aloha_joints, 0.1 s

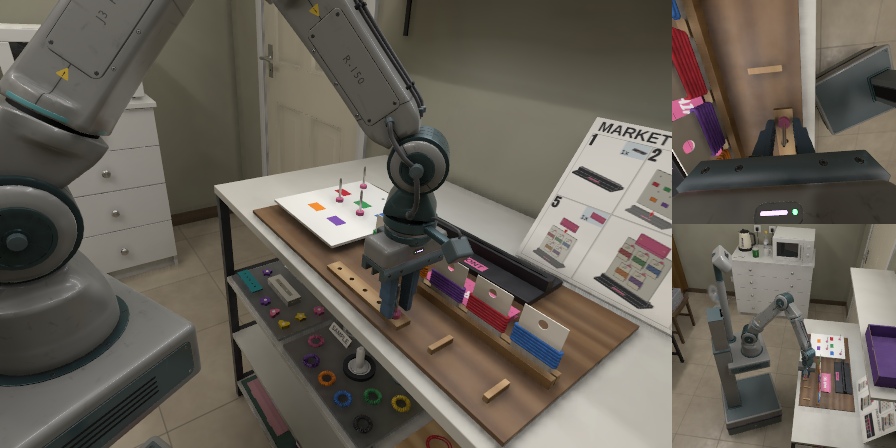R joints 19 33 -35 116 29 40 41, 365 -328 39, 1 1 -100, -91 41 0, 24. Torso joints 457. Base. Camera -79 -477 409, 76 45 -47, 53 -85 5
[0.339, 0.569, -0.603, 2.027, 0.509, 0.696, 0.724, 0.22, 0.457, 0.000, 0.000, 0.000]

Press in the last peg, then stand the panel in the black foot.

[0.339, 0.568, -0.602, 2.029, 0.511, 0.693, 0.723, 0.22, 0.457, 0.000, 0.000, 0.000]
